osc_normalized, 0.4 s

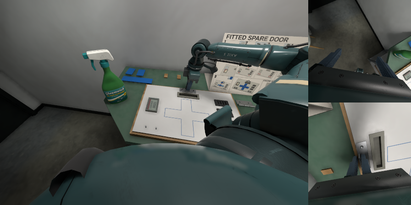R 377 -436 32, 0 0 -100, -76 65 0, 13. L 396 302 309, 46 7 -88, 14 -99 -1, 105. Base. Head -31 49. Camera 95 -40 419, 56 -34 -76, -52 -86 0

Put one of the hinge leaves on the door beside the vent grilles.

[0.000, 0.001, 0.289, 0.000, 0.000, 0.000, 0.77, 0.000, 0.000, 0.000, 0.000, 0.000, 0.000, -0.91, 0.000, 0.000, 0.000, 0.000, 0.000]
